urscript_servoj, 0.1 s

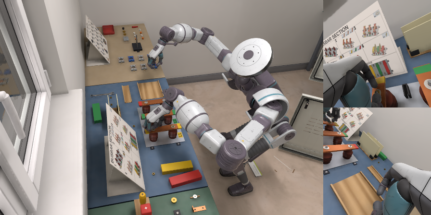R joints 149 83 -88 114 96 -73 9, 658 -417 160, 0 0 -100, 91 41 0, 7, tips 24 39 133, 26 77 135, 9 54 93. L joints 134 43 -83 113 59 -98 86, 779 133 95, 5 2 -100, -94 -35 -5, 5, tips 24 -40 133, 26 -77 136, 9 -54 93. Torso joints 246. Base. Camera 988 1242 1262, -17 -73 -66, -98 21 2
servoj([2.5934, 1.4452, -1.5374, 1.9892, 1.6831, -1.2687, 0.1545]) # right
rq_move(241) # right
set_thumb([0.024, 0.039, 0.133]) # right
set_index([0.026, 0.077, 0.135]) # right
set_middle([0.009, 0.054, 0.093]) # right
servoj([2.3437, 0.7439, -1.4478, 1.9734, 1.0214, -1.7091, 1.4932]) # left
rq_move(243) # left
set_thumb([0.024, -0.040, 0.133]) # left
set_index([0.026, -0.077, 0.136]) # left
set_middle([0.009, -0.054, 0.093]) # left
set_torso([0.246])
set_base([0.000, 0.000, 0.0000])

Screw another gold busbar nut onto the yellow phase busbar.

rq_move(251) # left
set_thumb([0.024, -0.043, 0.133]) # left
set_index([0.027, -0.073, 0.136]) # left
set_base([0.000, 0.000, 0.0003])
